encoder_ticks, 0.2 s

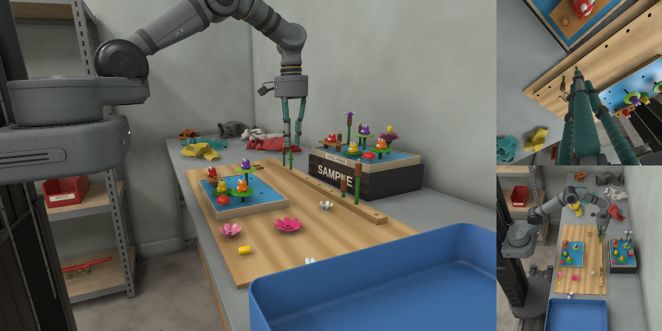R joints -48 40 50 70 -20 72 -19, 618 179 114, -2 -1 -100, 13 -99 1, 22. Torso joints 763. Base. Camera 220 -595 279, 30 92 -26, 95 -32 -5
1497,2508,2619,2844,1816,2862,1835,22,763,0,0,2048

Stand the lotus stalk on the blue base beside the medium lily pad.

1483,2527,2620,2859,1835,2825,1839,22,763,0,0,2048
